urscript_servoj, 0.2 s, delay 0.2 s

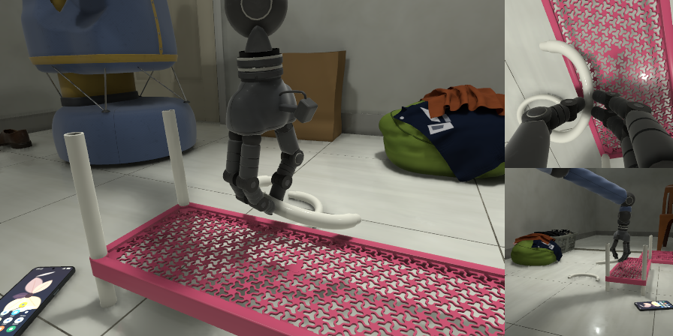R joints 91 -2 117 63 71 10 -40, 896 -515 146, 1 10 -99, -37 -92 -10, 9, tips 0 -17 175, 15 14 178, -15 14 177. Torso joints 63. Camera 1091 -924 340, -45 83 -31, 88 47 -3
servoj([1.5917, -0.0402, 2.0372, 1.0949, 1.2410, 0.1694, -0.7034])
rq_move(240)
set_thumb([0.000, -0.017, 0.175])
set_index([0.015, 0.014, 0.178])
set_middle([-0.015, 0.014, 0.177])
set_torso([0.063])

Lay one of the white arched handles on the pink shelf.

servoj([1.5870, 0.0506, 2.0436, 1.1121, 1.2384, 0.1555, -1.1038])
rq_move(255)
set_thumb([0.000, 0.005, 0.165])
set_index([0.015, -0.005, 0.169])
set_middle([-0.015, -0.004, 0.169])
set_torso([0.058])
